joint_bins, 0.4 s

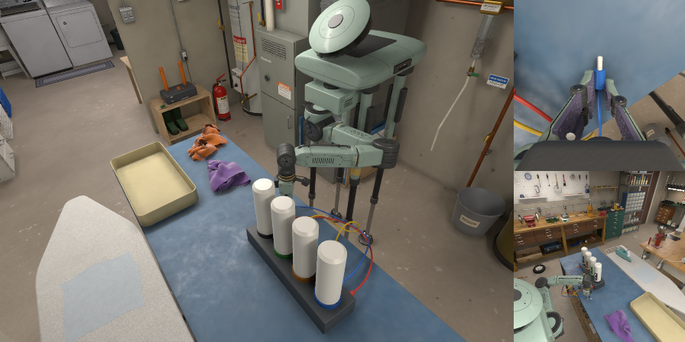R joints -89 98 77 126 -104 -96 10, 570 161 18, 0 0 -100, -75 -67 0, 13. Torso joints 602. Base. Camera 1132 824 922, -42 -65 -64, -79 61 -9

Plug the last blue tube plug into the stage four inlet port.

128 130 123 126 124 125 128 0 128 128 128 128
